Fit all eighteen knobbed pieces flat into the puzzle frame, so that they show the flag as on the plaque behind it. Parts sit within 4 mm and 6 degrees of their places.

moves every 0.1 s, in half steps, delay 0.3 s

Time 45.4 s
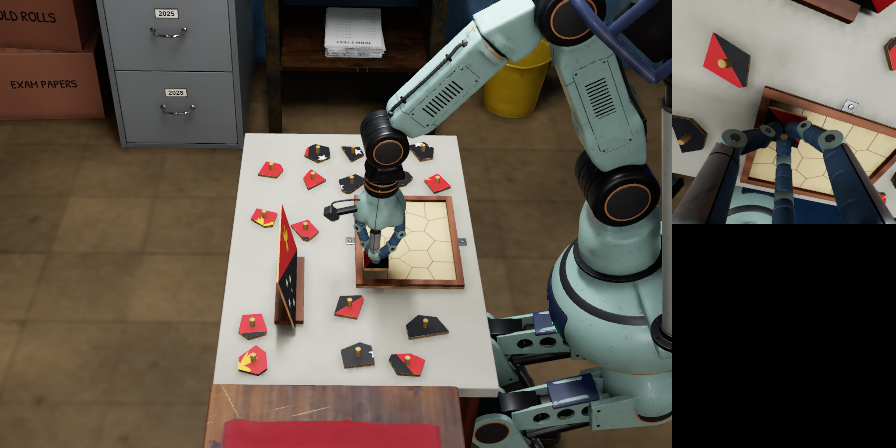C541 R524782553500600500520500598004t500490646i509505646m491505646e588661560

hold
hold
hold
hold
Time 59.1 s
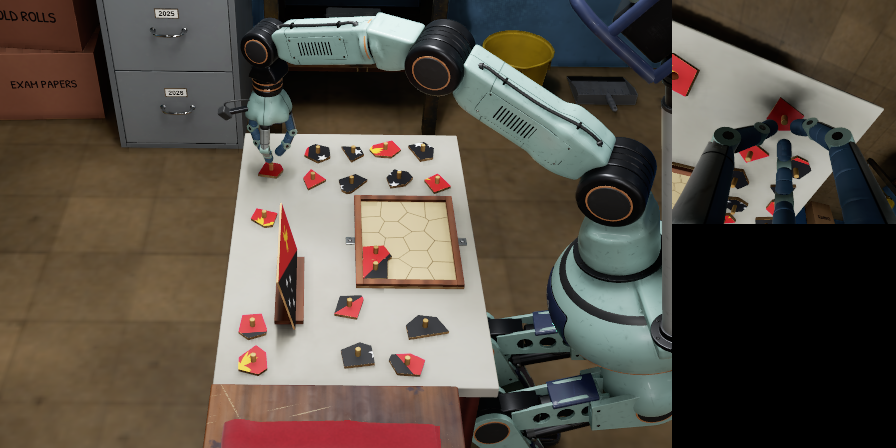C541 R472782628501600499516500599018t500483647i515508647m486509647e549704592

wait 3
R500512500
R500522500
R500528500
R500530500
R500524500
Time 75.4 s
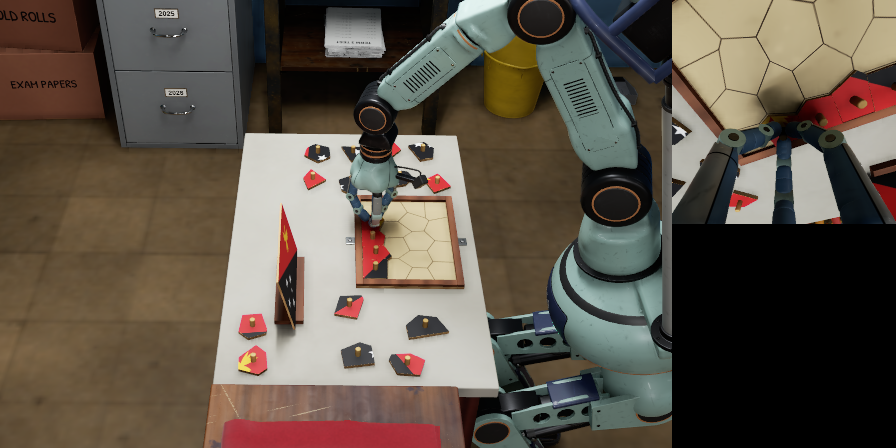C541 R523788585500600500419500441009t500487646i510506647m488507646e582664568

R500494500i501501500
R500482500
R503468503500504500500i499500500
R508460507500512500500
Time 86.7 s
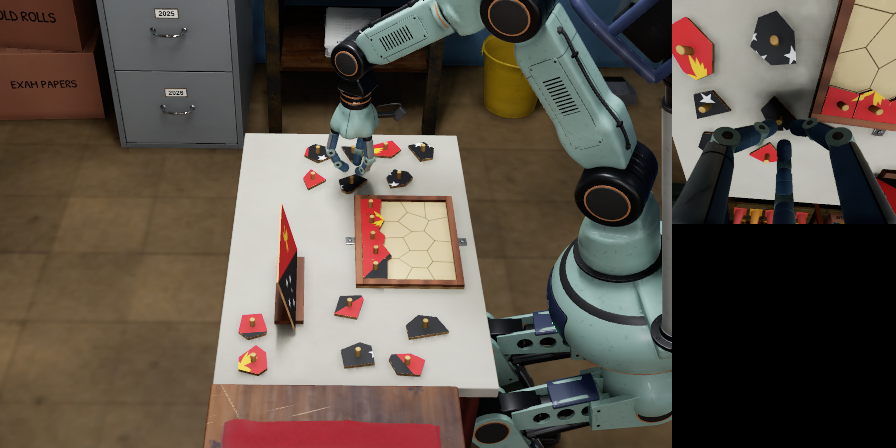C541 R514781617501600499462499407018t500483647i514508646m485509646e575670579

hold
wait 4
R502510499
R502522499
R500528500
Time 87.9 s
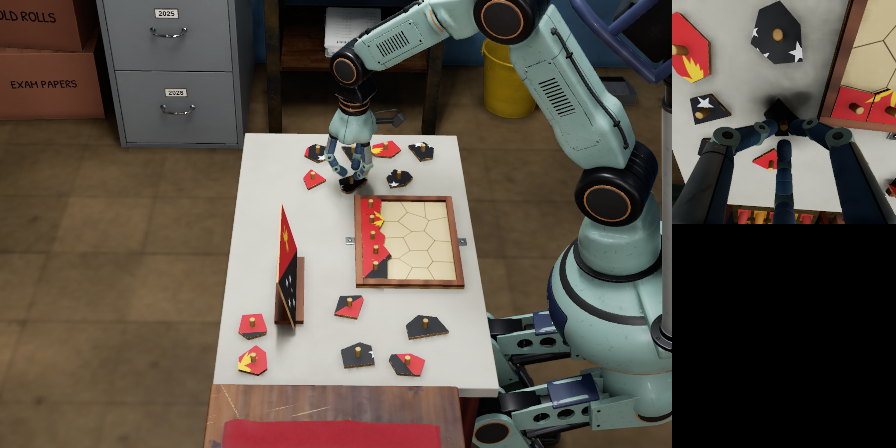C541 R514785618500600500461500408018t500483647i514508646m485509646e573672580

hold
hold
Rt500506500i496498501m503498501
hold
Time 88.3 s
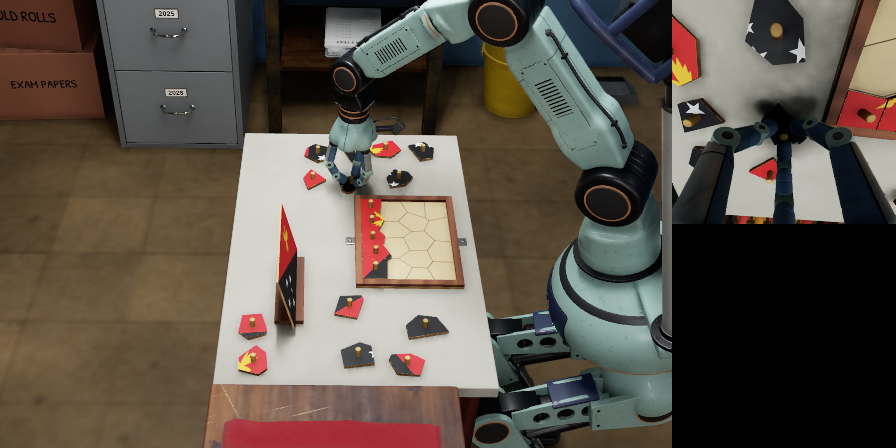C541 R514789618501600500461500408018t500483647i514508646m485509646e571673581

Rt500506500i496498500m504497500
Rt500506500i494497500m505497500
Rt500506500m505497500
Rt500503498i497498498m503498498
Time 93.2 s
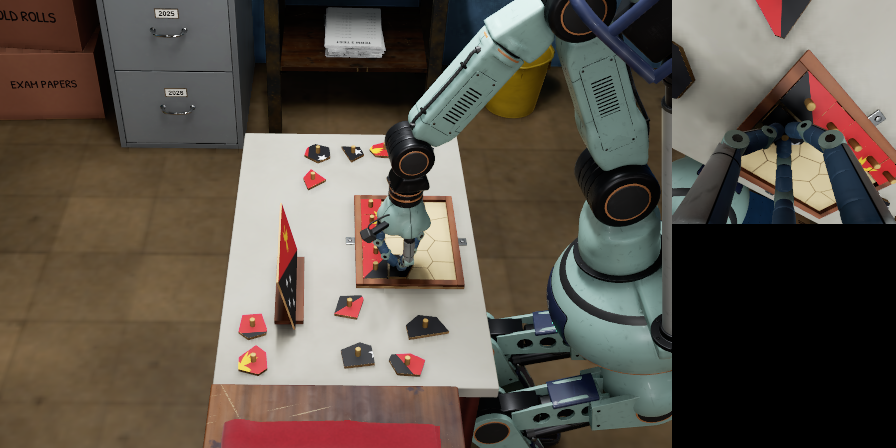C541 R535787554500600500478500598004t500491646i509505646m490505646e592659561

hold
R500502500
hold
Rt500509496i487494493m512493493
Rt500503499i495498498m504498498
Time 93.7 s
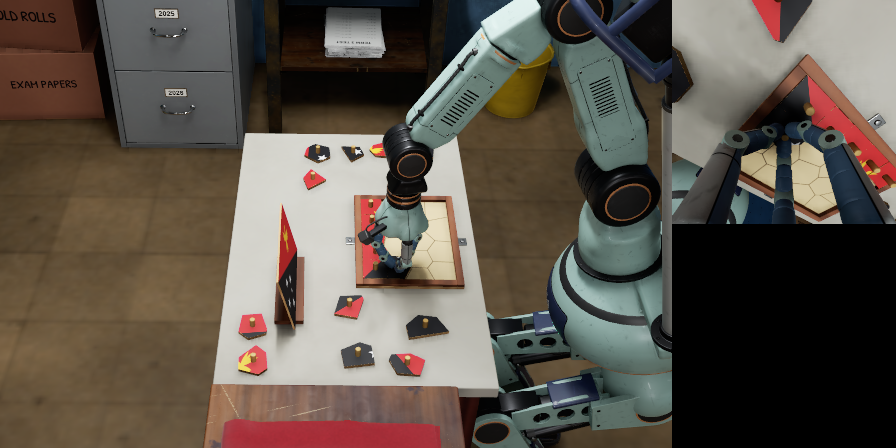C541 R534788553500600500478500597004t500492646i509505646m490505646e590660560

Rt500499500i501500500m499501500
Rt500497500i503502500m497501500
Rt500495500i504502500m496502500
Rt500493500i505503500m495503500
Rt500493500m498502500
Rt500494500
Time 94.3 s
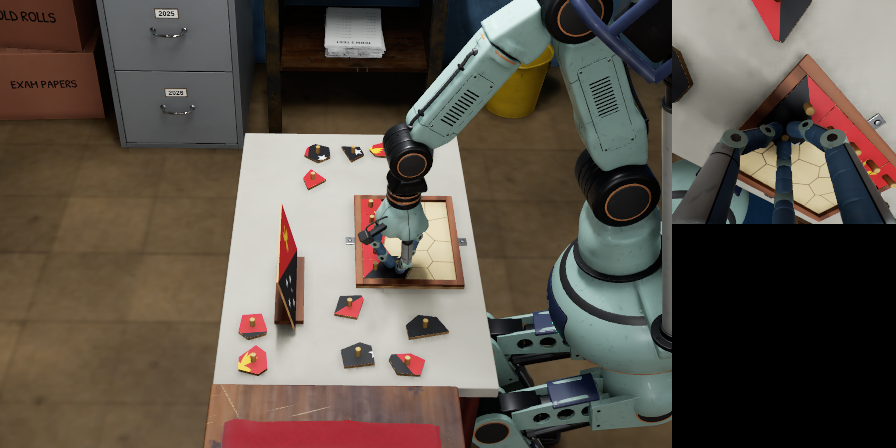C541 R534788553500600500478500597009t500489647i511506647m488507646e591660560

R500498500t500496500i501501500
R500488500t500498500
R501476497t500503499i496498498m503498498
R500464491t500508497i490494495m509494495
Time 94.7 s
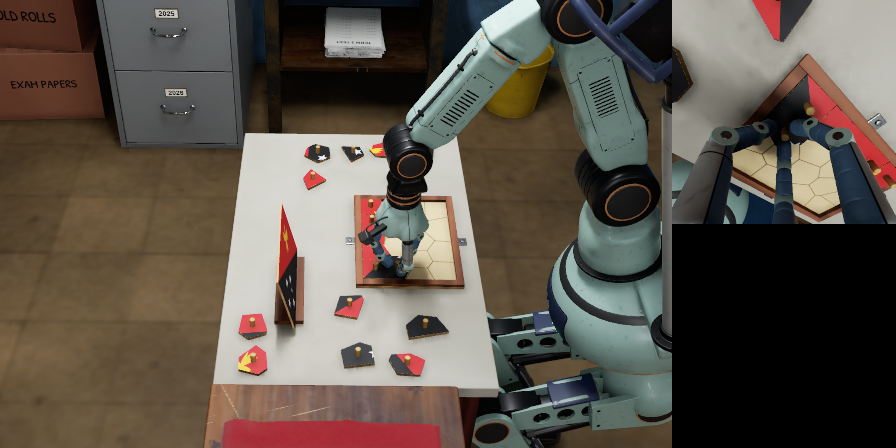C541 R534788553500600500478500597019t500482646i515508646m485509646e590660560

R499458478500502500500t500501499i498499499m502498499
R501466458t500504499i495497498m506497498
R502476440500504500500t500497502i506503503m495503503
R501488420499504498500t500498502
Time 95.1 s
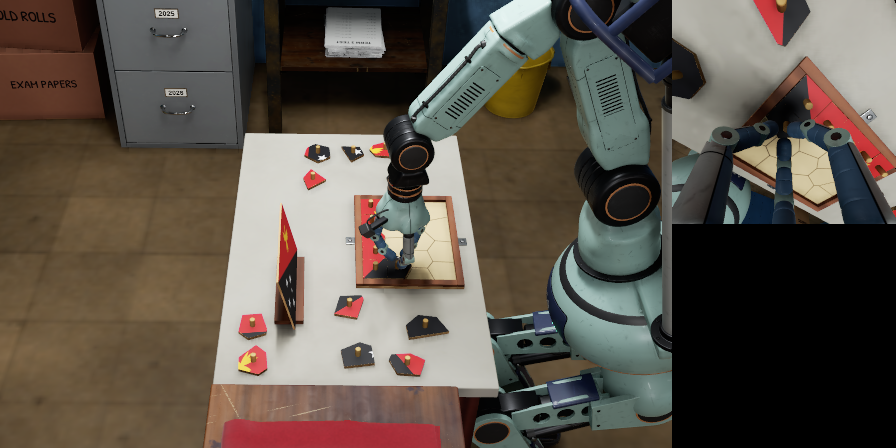C541 R534782552500600500478500598008t500486645i509505644m490506644e594658561

R501496405497504499500
R501500401498504501500
R501500401500504500500
R502500398499504498500
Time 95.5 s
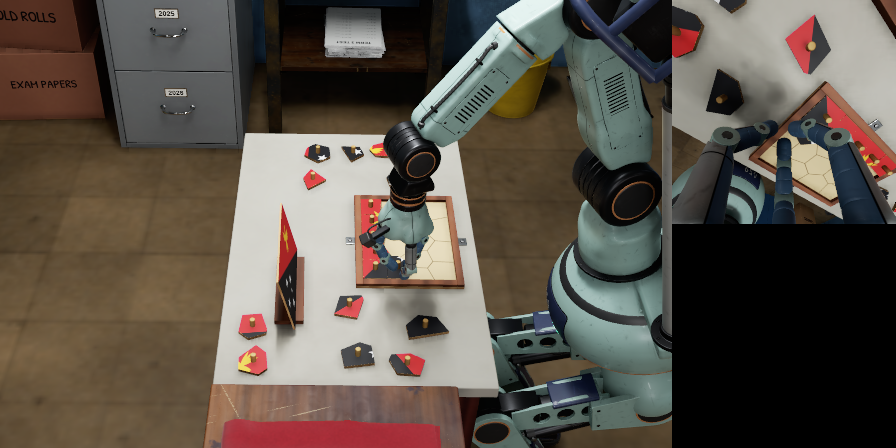C541 R534778537501600501481500598015t500483646i513508646m487507646e596658560

R501500401497506499500
R502504411
R502508422498504501500
R502514440
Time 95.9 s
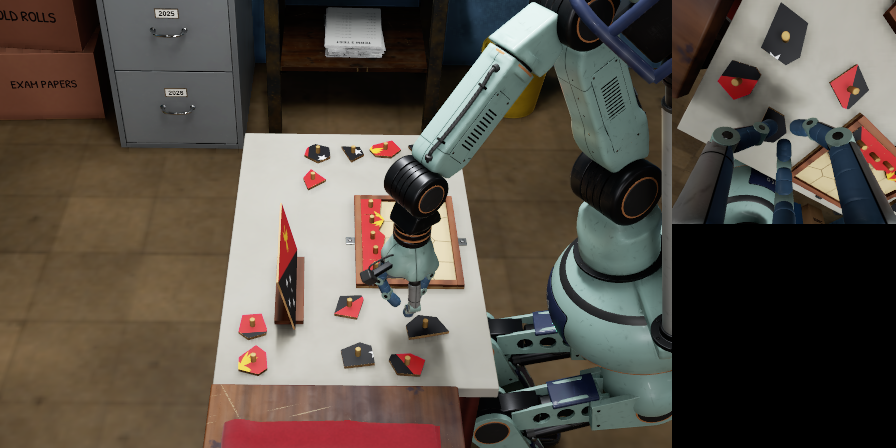C541 R534778515501600501484499599017t500483647i515508646m486508646e591660554

R501516458
R500514476
R500510489
R500504496
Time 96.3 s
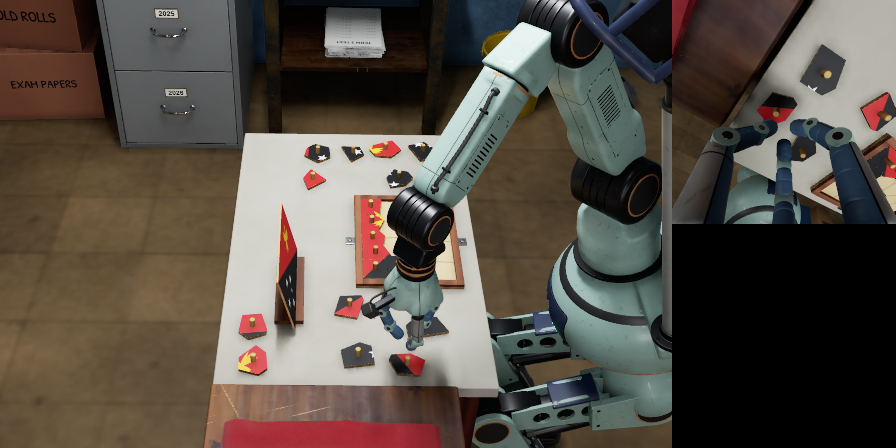C541 R535780500501600501486499599017t500483647i515508646m486508646e585663547

hold
R500500500500502500500
hold
R498500501500500500500
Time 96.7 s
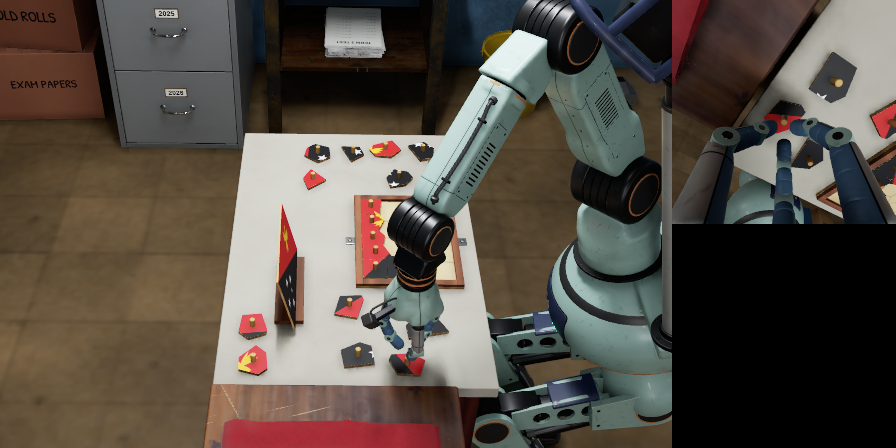C541 R535782498500600500486500599017t500483647i515508646m486508646e584665545

hold
R500500500
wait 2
R500510500
R500520500
R500528500
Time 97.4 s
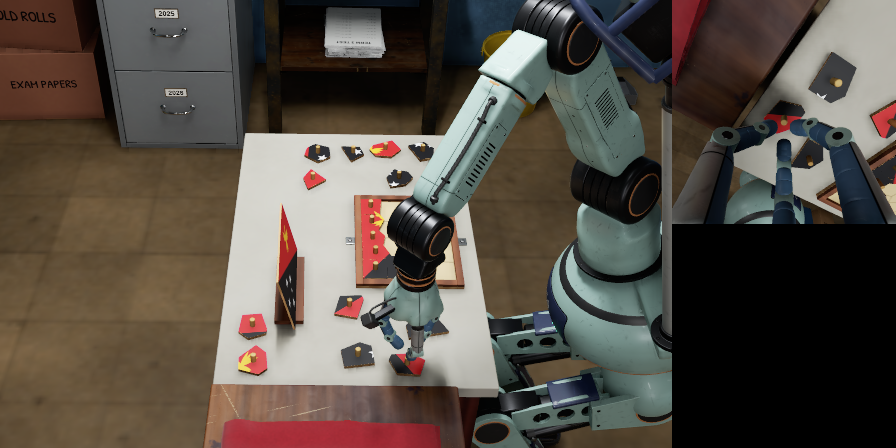C541 R535782498501600500487500599017t500483647i515508646m486508646e584665545

R500530500
R499524498
R500516500
R500508500
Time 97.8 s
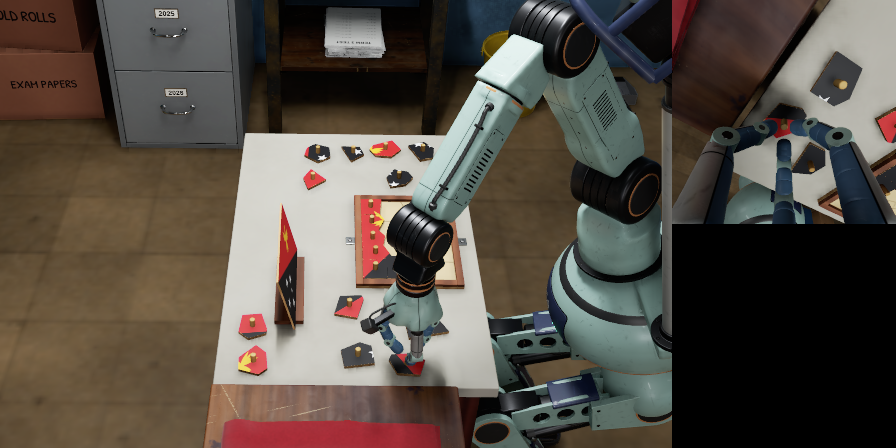C541 R535785498501600500487500599017t500483647i515508646m486508646e582666544

hold
hold
hold
Rt500505500i496498500m504498500
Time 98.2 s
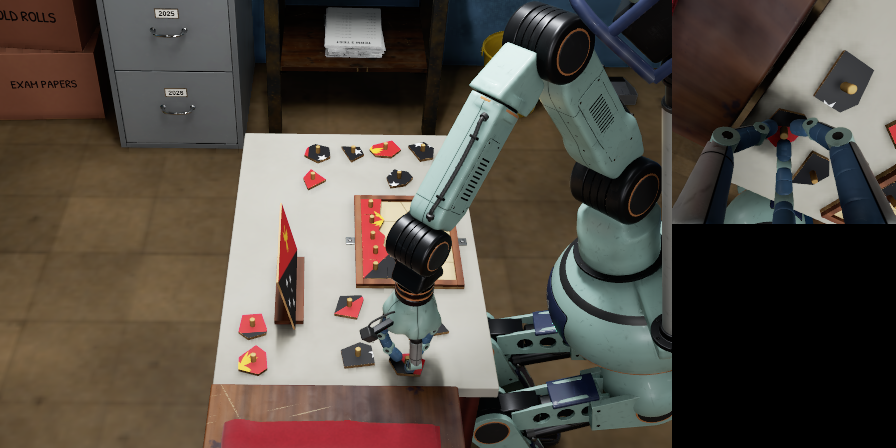C541 R535789498501600500487500599017t500483647i515508646m486508646e580667542

hold
Rt500505500i496498500m504498500
Rt500505500i496498500m504497500
Rt500505500i496498500m504497500
Rt500501499i498499499m501499499
Rt500505496i493496495m507496495
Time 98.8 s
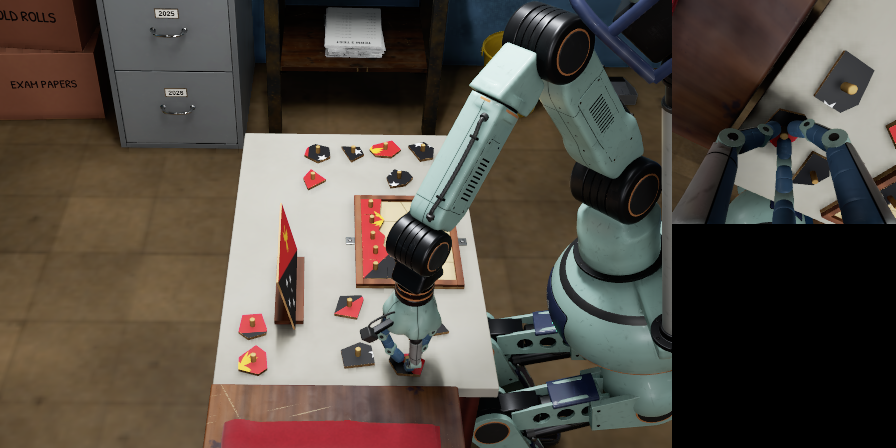C541 R535789498501600500487500599009t500488647i511506647m489506646e580667542

Rt500510494i487492491m513492491
Rt500513493i484491490m516491490
hold
R500494500i485492491
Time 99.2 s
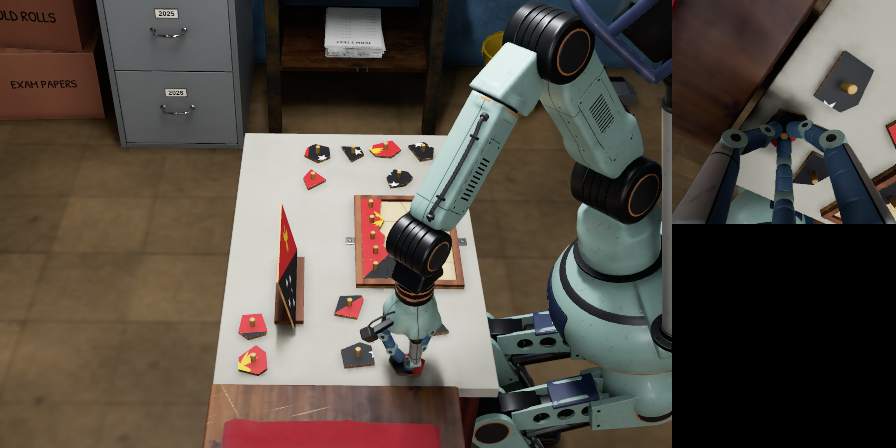C541 R535789498501600500487500599006t500489647i510506646m491505646e580667542

R500482500
R501468506500496500500
R500460515500488500500
R500460533500474500500
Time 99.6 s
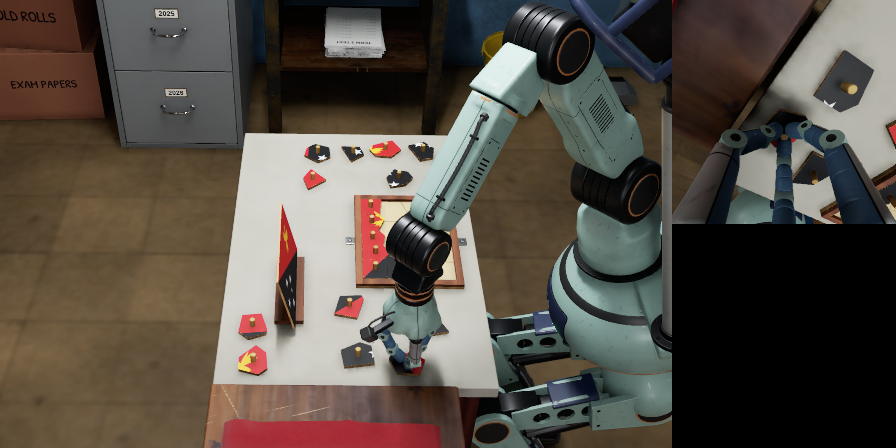C541 R535789498501600500487500599004t500490646i509505646m491505646e580667542

R500466555500458500500
R500476577500442500500
R499488595500428500500
R497496606502416499500
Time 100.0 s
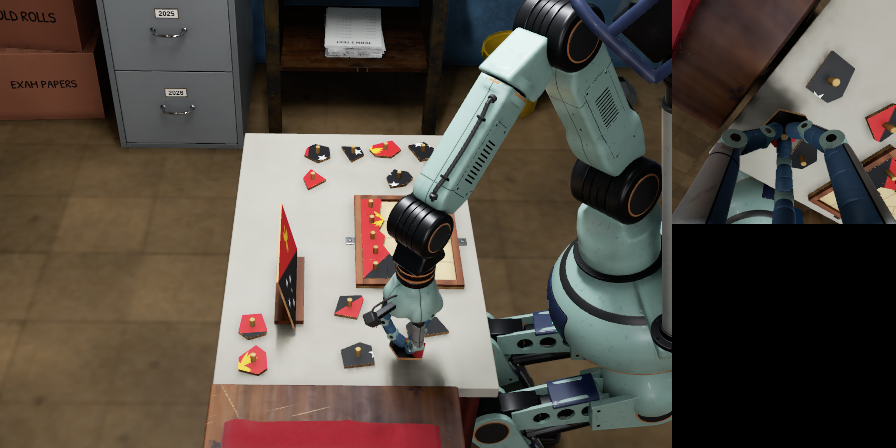C541 R535781501500600500477500597004t500490646i509505646m491505646e585664547

R498500608502414499500
R499500610500414500500
R499500610501414502500
R499500610503414501500
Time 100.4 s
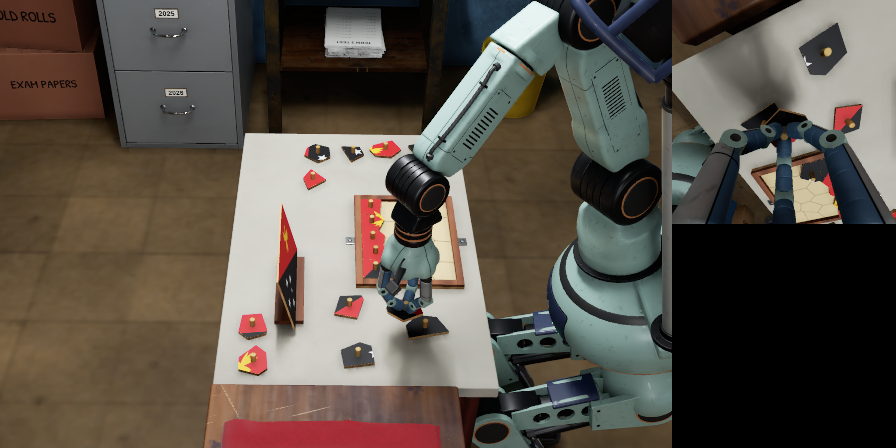C541 R535778518500600499438501579004t500490646i509505646m491505646e592659556

R498500608502416499500
R498500604502420499500
R500500592503428501500
R500506572503440501500
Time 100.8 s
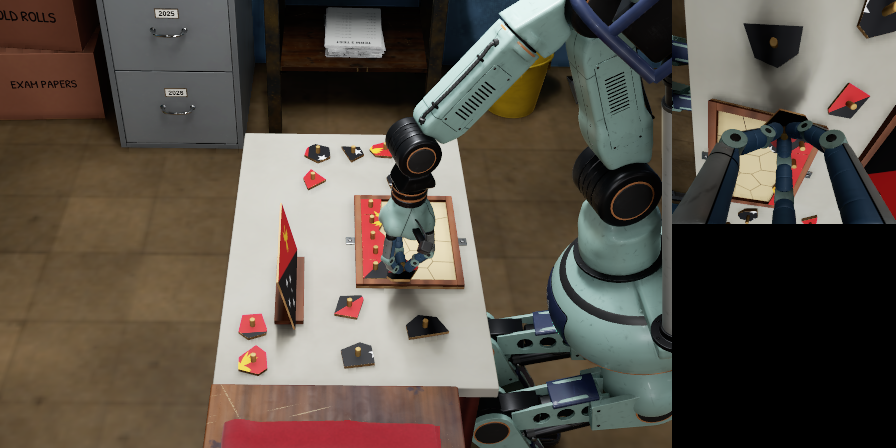C541 R535778544500600499402500518004t500490646i509505646m491505646e598657561

R498516554503456501500
R499526536502472499500i486491491
R500530520502484499500
R500526509
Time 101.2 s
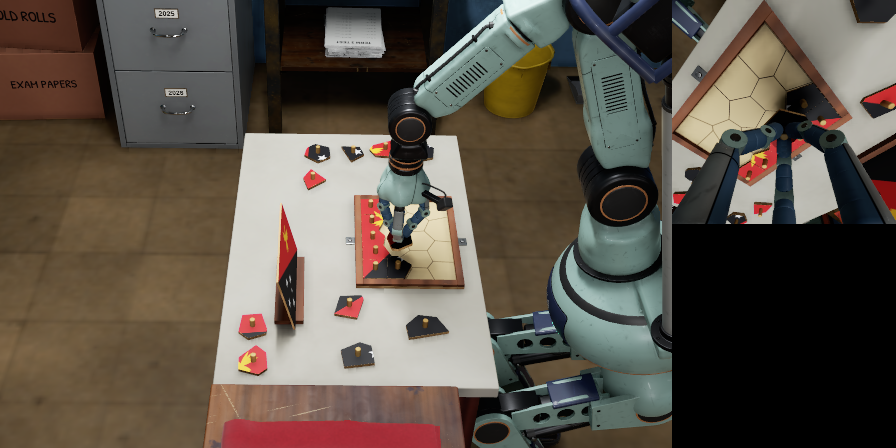C541 R535778564500600499406500466004t500490646i509505646m491505646e599657562

R500520504
R500512500
hold
hold
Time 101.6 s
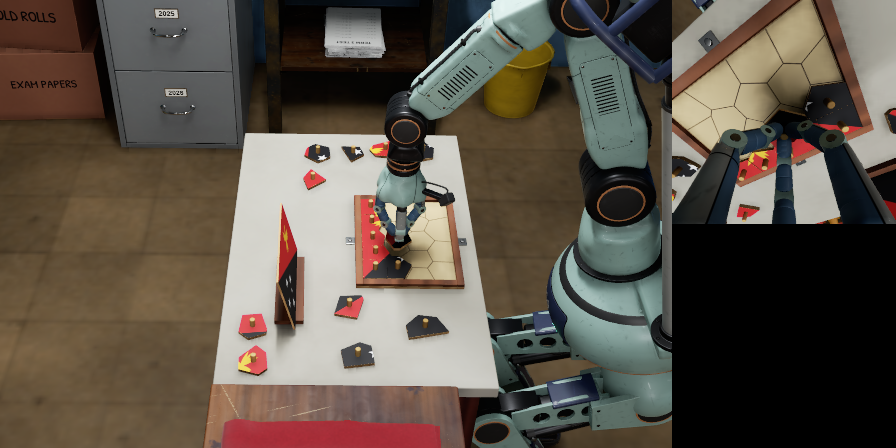C541 R534783569501600500412500452004t500490646i509505646m491505646e594658563

hold
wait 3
R500500500500498500500
hold
R500500500500500500500
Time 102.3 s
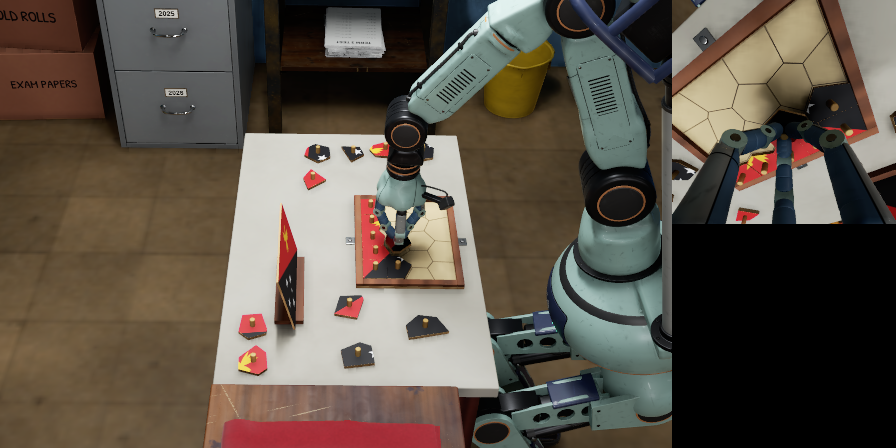C541 R534785569500600500412500453004t500490646i509505646m491505646e593659563

hold
R499502503
R499506503
R498510501
R500510500
R500508500
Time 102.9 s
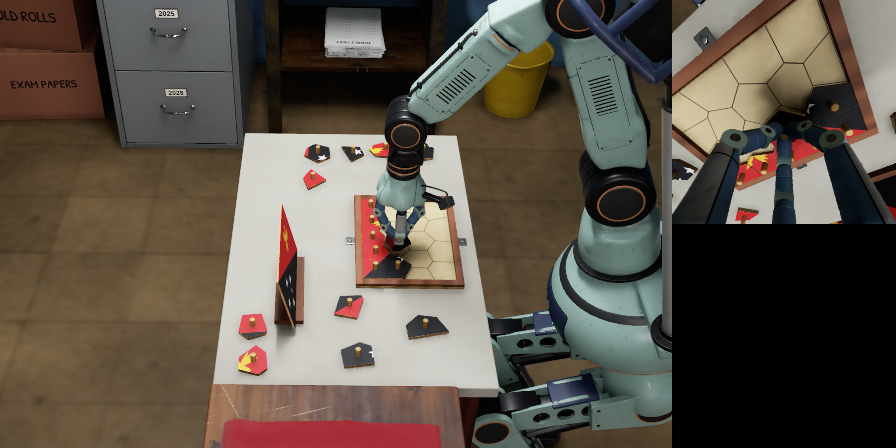C541 R534785570500600500412500452004t500490646i509505646m491505646e593659563

R497506499
R497506497
R497506499
hold
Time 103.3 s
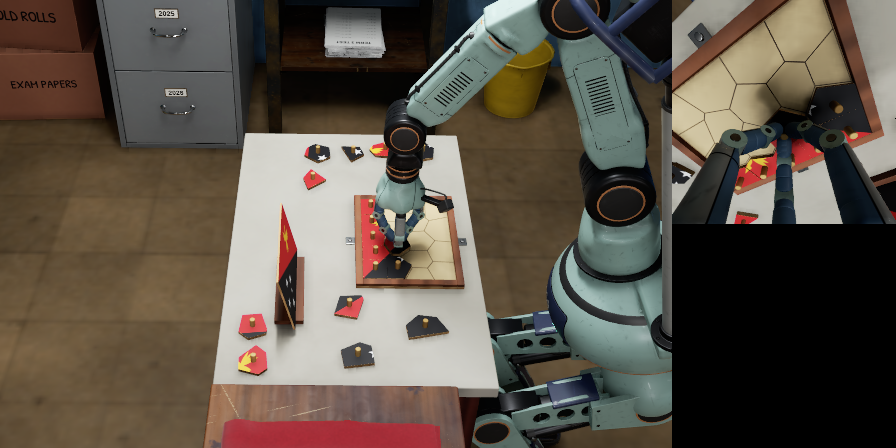C541 R534787570500600500412500452004t500490646i509505646m491505646e591659563

hold
Rt500509495i489493493m511493493
Rt500503499i496498498m504498498
Rt500499500i501501500m499501500
Rt500497500i503502500m497502500
Rt500496500i504502500m496502500
hold
Rt500497500i501501500
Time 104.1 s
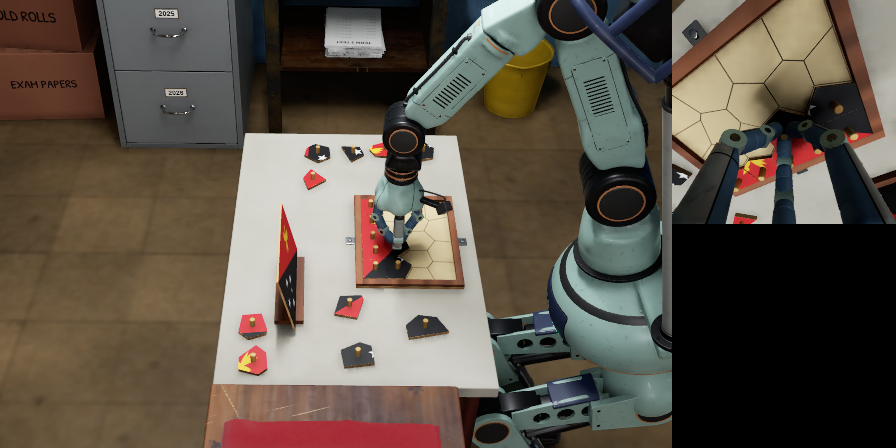C541 R534788569500600500412500452006t500489646i510506646m491506646e590660563

Rt500497500
R500498500
R499488498
R501476497i501500500
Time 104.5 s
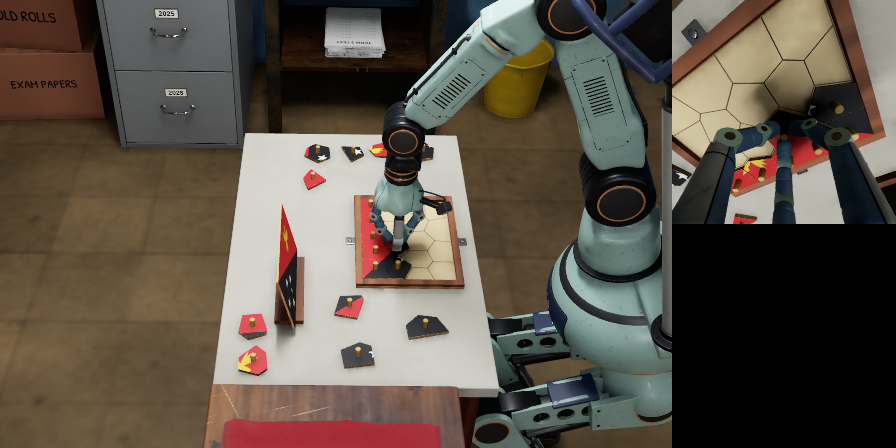C541 R534788569500600500412500452013t500486646i513507646m487507646e590660563

R499464492m499501500
R493458484t500499501i501501501
R485464467500498500500m499501501
R478474451500496500500
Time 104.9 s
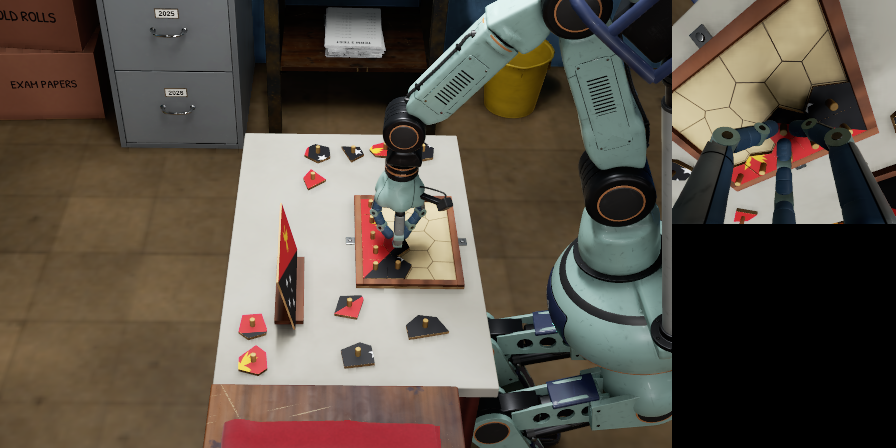C541 R534785569500600500412500452015t500484646i513508646m487508646e592659563

R471488436500494500500
R466496423500494500500
R464500420500494500500
R463500418498494501500
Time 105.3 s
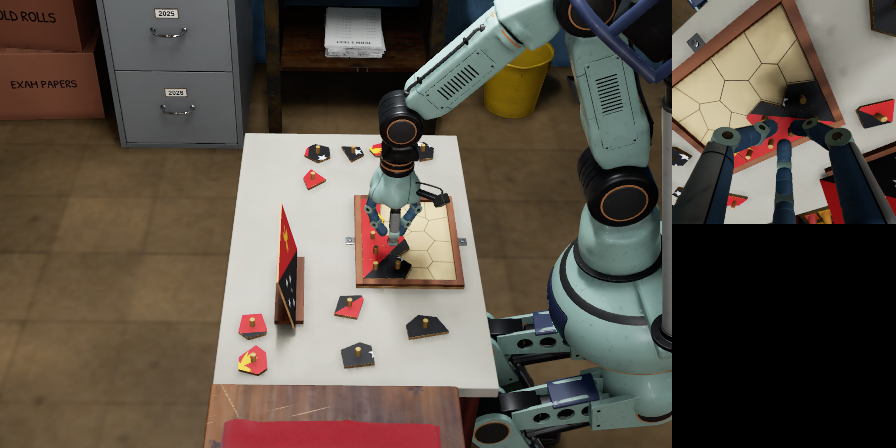C541 R530778561500600500413500450018t500483647i514508647m486509647e596658562

R462500421498494501500
R462500421498492501500
R460502421498492501500
R460502421497494499500
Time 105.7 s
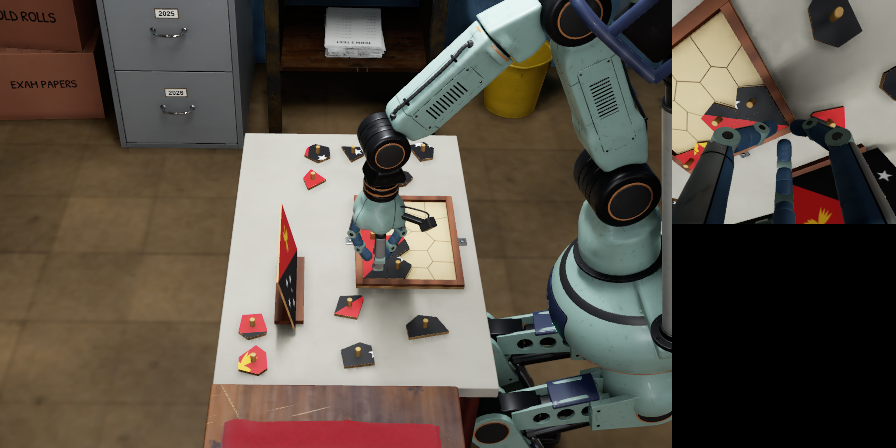C541 R522778543500600501416501446018t500483647i514509647m486509647e589660559

R458500422498494501500
R457500423500494500500
R455500424500494500500
R451502426498494501500
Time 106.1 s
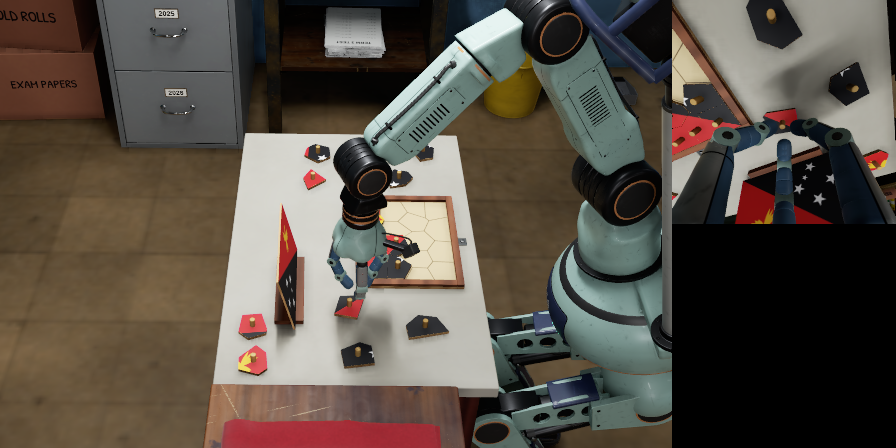C541 R515778528501600500418501443018t500483647i514509647m486509647e581665554

R450502428498494501500
R445500432498494501500
R439500438498494501500
R432500445499494503500
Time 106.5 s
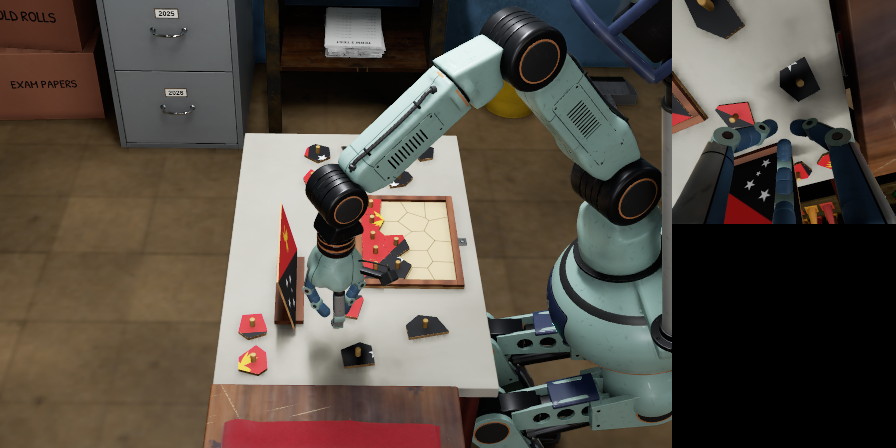C541 R503778510501600501421501438018t500483647i514509647m486509647e572672546

R424502464501494502500
R418502484500494500500
R423504500498494501500
R434506504499494503500
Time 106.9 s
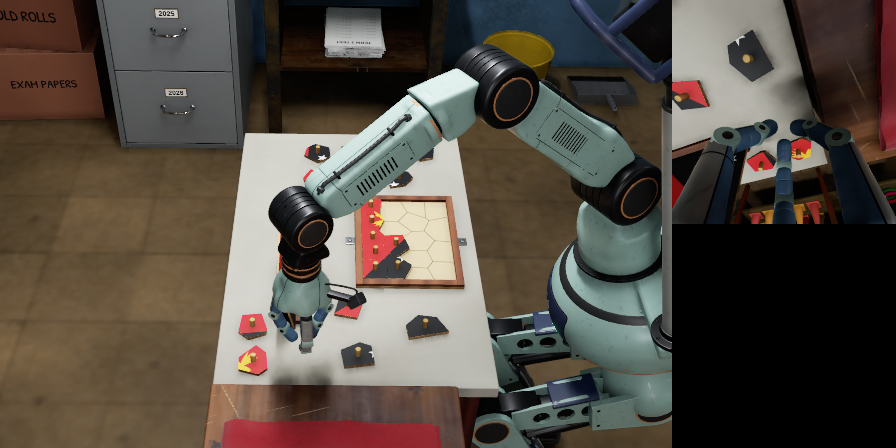C541 R489778497500600501424501435018t500483647i514509647m486509647e562683537

R449512508
R465518509500498500500
R483514510
R493508508499498503500
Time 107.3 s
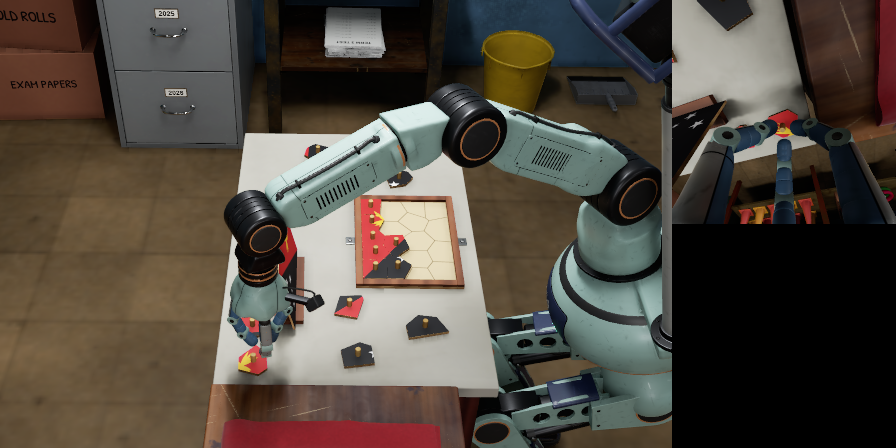C541 R474779497501600500427501432018t500483647i514509647m486509647e552698533

R497504503
hold
hold
hold
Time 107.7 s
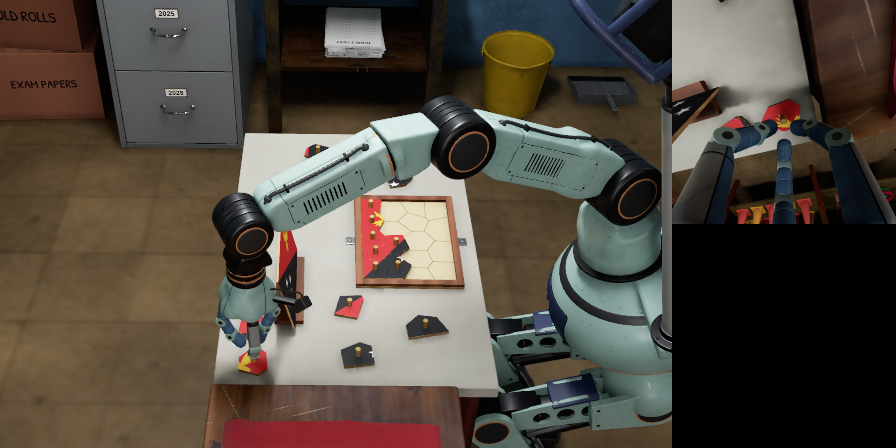C541 R470782499500600500428500431018t500483647i514509647m486509647e548703533

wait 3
R503510501
R505520502
R503528501
R502528499
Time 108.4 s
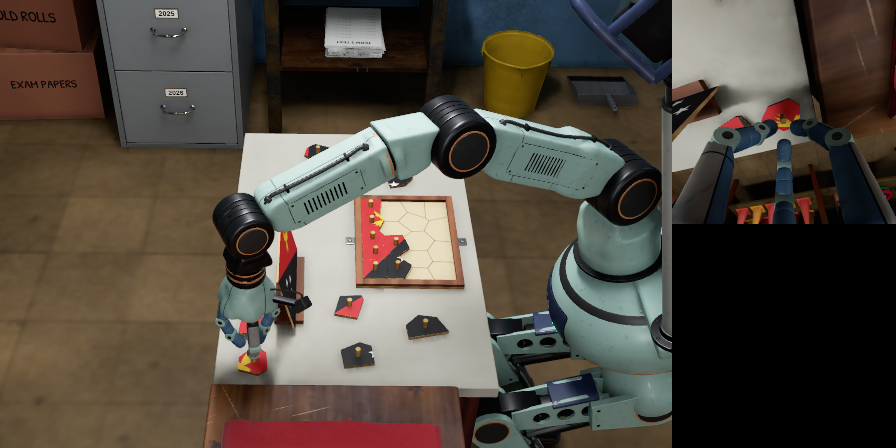C541 R470782498500600500428500431018t500483647i514509647m486509647e548703533

R502524499
R500516500
R500508500
R500504500
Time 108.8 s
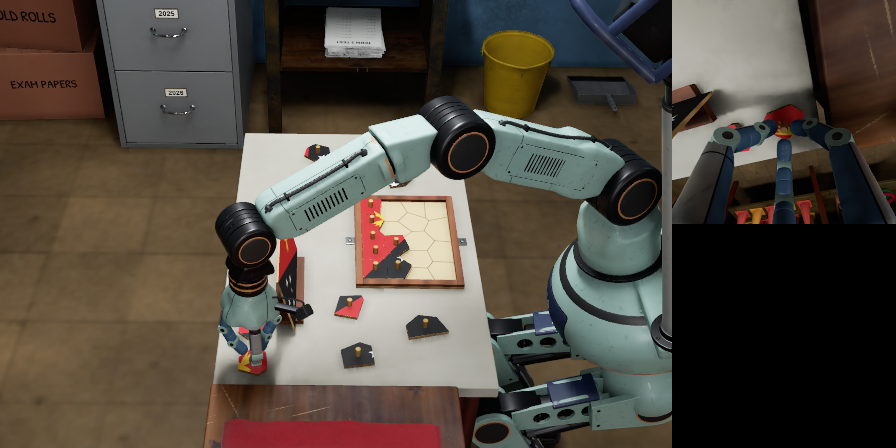C541 R471787499500600500428500431018t500483647i514509647m486509647e548704533

hold
hold
Rt500505500i495497500m505497500
hold
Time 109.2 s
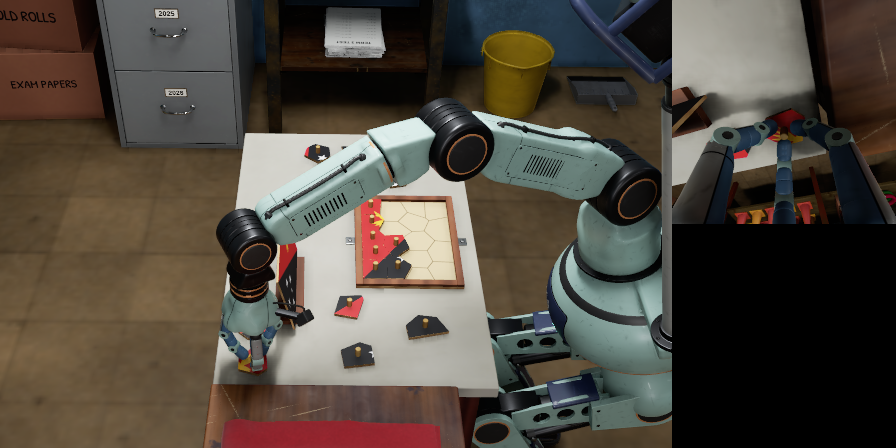C541 R471789499500600500428500431018t500483647i514509647m486509647e548704533

Rt500506500i495497500m505497500
Rt500506500i495497500m505497500
Rt500504499i499499499m501499499
Rt500505497i493496495m507495495
Rt500509494i487492491m513492491
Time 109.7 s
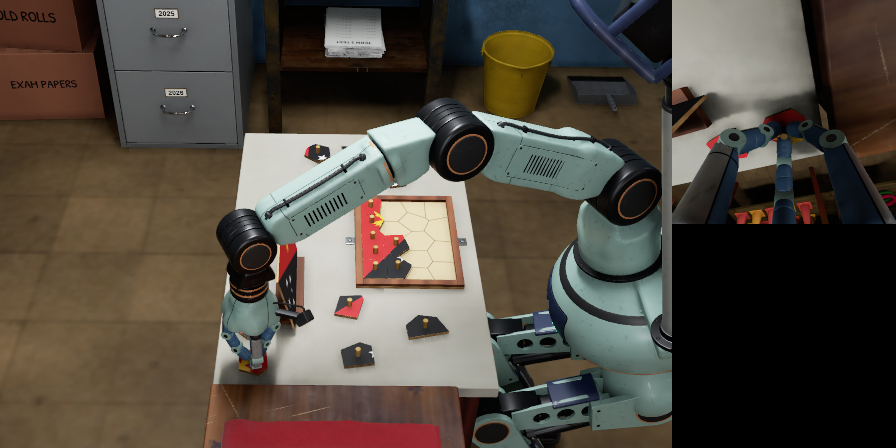C541 R471789499500600500428500431008t500488647i510506647m490506647e548704533

Rt500513492i483490488m518490488
R500492500i484490489m517491489
R500480500t500512494i484491490m516491490
R503468497500502500500
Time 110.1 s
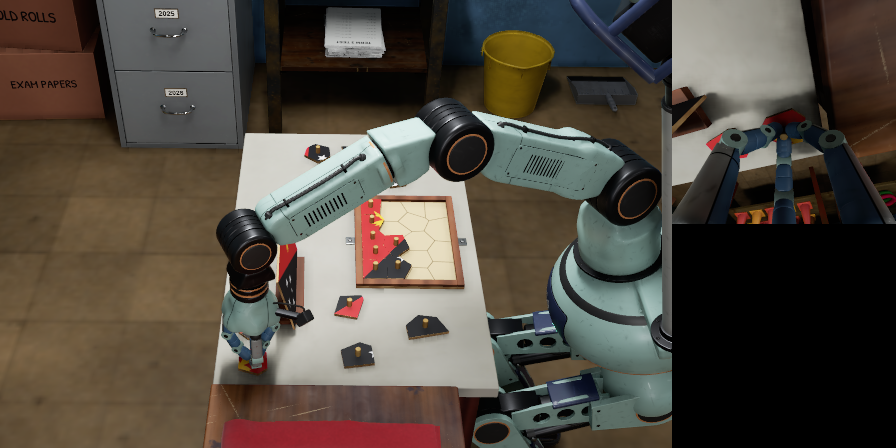C541 R471789499500600500428500431004t500490646i509505646m491505646e548704533

R507462492500506500500
R522460490500512500500
R542464490500518500500
R562474492500524500500
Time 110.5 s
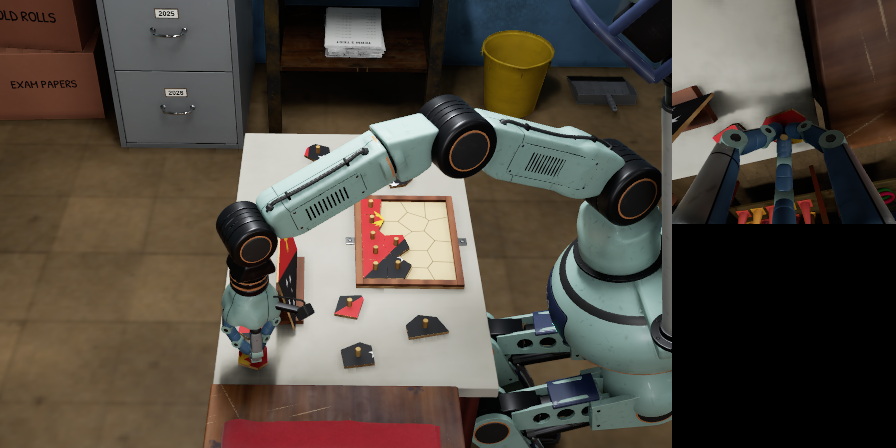C541 R471785498500600500427500432004t500490646i509505646m491505646e549703533

R577488496501530497500
R582498511501534497500
R578500531499536498500
R569498552500536500500
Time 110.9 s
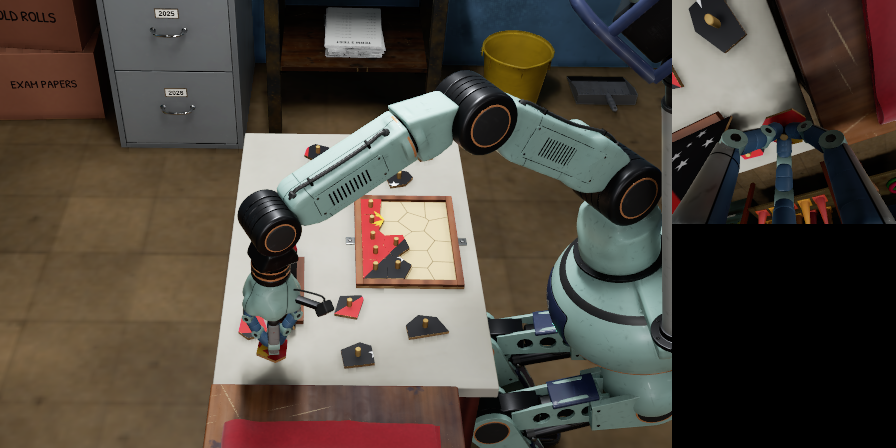C541 R482778496499600500417500444004t500490646i509505646m491505646e555692534

R560498565500536500500
R554500570499536498500
R547500575499536498500
R544500579501536497500
